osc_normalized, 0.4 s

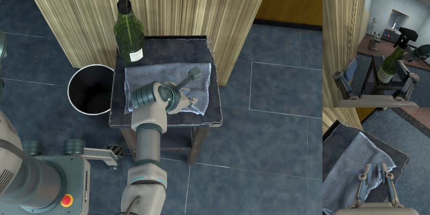R 541 191 806, 47 32 -82, 58 -82 1, 24. L 292 486 958, 98 -21 -7, -18 -95 27, 96. Camera 464 -155 1717, 0 33 -95, 100 -3 -1

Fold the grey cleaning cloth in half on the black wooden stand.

[-0.324, -0.072, 0.160, 0.004, 0.010, 0.066, 0.34, 0.000, 0.000, 0.000, 0.000, 0.000, 0.000, -1.00]
